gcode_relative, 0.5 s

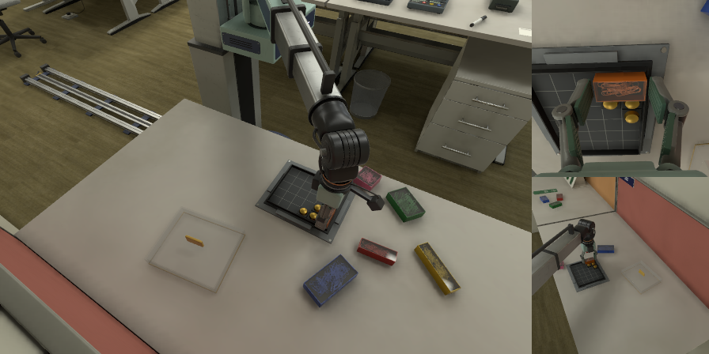R 567 -586 34, 0 0 -100, 1 -100 0, 63. Camera 642 -978 648, -34 53 -78, 86 52 -2

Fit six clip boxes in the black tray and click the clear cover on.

G91 G1 X71.1 Y4.4 Z36.4 A0.0 B-0.1 C-13.0 S56.9
